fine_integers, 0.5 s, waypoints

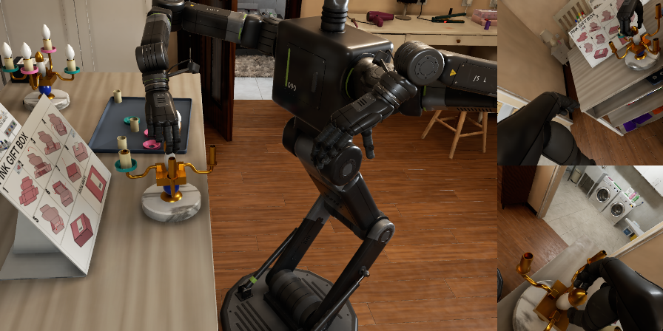R 425 -77 1049, 0 -1 -100, 24 97 -1, 32, tips 15 23 124, 24 70 125, 6 70 125, -10 41 66, -21 39 60. L 236 341 1183, 1 0 -100, -94 34 -1, 96, tips 15 12 123, 21 -106 124, 4 -106 125, -13 -107 122, -28 -104 102. Base. Camera 857 911 1652, -48 -70 -52, -84 54 5
42524,-7652,104887,-3716,-31153,101,3231,1491,2282,12448,2413,6993,12491,632,7033,12513,-1019,4055,6588,-2112,3891,5978,23586,34087,118308,-18094,25639,-71,9600,1503,1197,12309,2111,-10565,12424,400,-10618,12530,-1255,-10691,12154,-2815,-10436,10223,0,0,0

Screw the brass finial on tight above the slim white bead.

42532,-7650,104825,11910,-29064,127,3162,1464,2281,12449,2409,6946,12488,630,7039,12509,-1028,4056,6524,-2079,3896,5996,23597,34133,118275,-18095,25642,-75,9600,1501,1197,12309,2111,-10565,12424,400,-10618,12530,-1256,-10691,12154,-2816,-10436,10223,-35,-64,-3
